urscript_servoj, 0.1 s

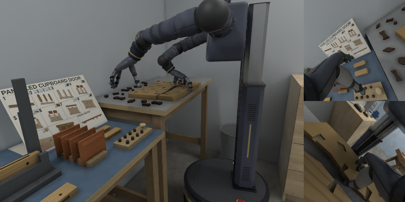R joints 70 24 -99 106 107 -86 -102, 288 -58 860, -5 0 -100, -100 -5 5, 52, tips 24 9 126, 20 42 64, 1 109 125, -16 102 122, -21 38 55. L joints 53 88 -64 122 58 -53 44, 470 384 971, 0 0 -100, -100 0 0, 96, tips 15 12 123, 21 -106 124, 4 -106 125, -13 -107 122, -28 -104 102. Torso joints 724. Base. Camera 92 1173 1133, 30 -91 -27, -95 -30 -5
servoj([1.2179, 0.4135, -1.7239, 1.8490, 1.8633, -1.5021, -1.7811]) # right
rq_move(118) # right
set_thumb([0.024, 0.009, 0.126]) # right
set_index([0.020, 0.042, 0.064]) # right
set_middle([0.001, 0.109, 0.125]) # right
set_ring([-0.016, 0.102, 0.122]) # right
set_little([-0.021, 0.038, 0.055]) # right
servoj([0.9330, 1.5321, -1.1140, 2.1229, 1.0191, -0.9201, 0.7706]) # left
rq_move(0) # left
set_thumb([0.015, 0.012, 0.123]) # left
set_index([0.021, -0.106, 0.124]) # left
set_middle([0.004, -0.106, 0.125]) # left
set_ring([-0.013, -0.107, 0.122]) # left
set_little([-0.028, -0.104, 0.102]) # left
set_torso([0.724])
set_base([0.000, 0.000, 0.0000])

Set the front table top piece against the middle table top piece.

servoj([1.2229, 0.3976, -1.7211, 1.8424, 1.8746, -1.5241, -1.8008]) # right
rq_move(157) # right
set_thumb([0.019, 0.050, 0.116]) # right
set_middle([0.004, 0.088, 0.127]) # right
set_ring([-0.012, 0.081, 0.123]) # right
servoj([0.9322, 1.5340, -1.1147, 2.1235, 1.0190, -0.9175, 0.7707]) # left
set_base([0.000, 0.000, -0.0001])
